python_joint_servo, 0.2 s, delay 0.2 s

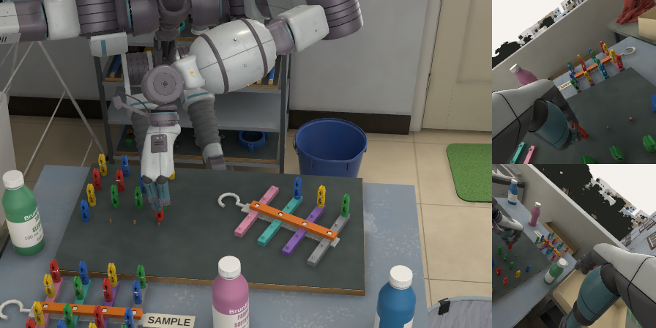R joints 154 82 -67 111 -86 103 -151, 550 -480 362, 0 0 -100, 100 0 0, 119, tips 21 -14 152, 30 130 154, 6 130 155. L joints 147 16 -103 98 73 -70 77, 769 -157 90, 0 0 -100, -98 19 0, 0, tips 21 -45 153, 25 -71 155, 9 -54 89. Torso joints 280. Camera 2087 -288 1240, -76 19 -63, 25 97 -1
right.servo_j([2.680, 1.425, -1.169, 1.937, -1.509, 1.801, -2.627])
right.gripper.move(0.119)
right.move_thumb(0.021, -0.014, 0.152)
right.move_index(0.030, 0.130, 0.154)
right.move_middle(0.006, 0.130, 0.155)
left.servo_j([2.571, 0.276, -1.791, 1.714, 1.276, -1.214, 1.347])
left.gripper.move(0.000)
left.move_thumb(0.021, -0.045, 0.153)
left.move_index(0.025, -0.071, 0.155)
left.move_middle(0.009, -0.054, 0.089)
torso.move(0.280)

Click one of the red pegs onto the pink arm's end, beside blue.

right.servo_j([2.679, 1.427, -1.169, 1.937, -1.509, 1.799, -2.628])
left.servo_j([2.593, 0.478, -1.785, 1.857, 1.291, -1.140, 1.190])
left.move_thumb(0.023, -0.062, 0.147)
left.move_index(0.028, -0.052, 0.148)
left.move_middle(0.009, -0.054, 0.084)
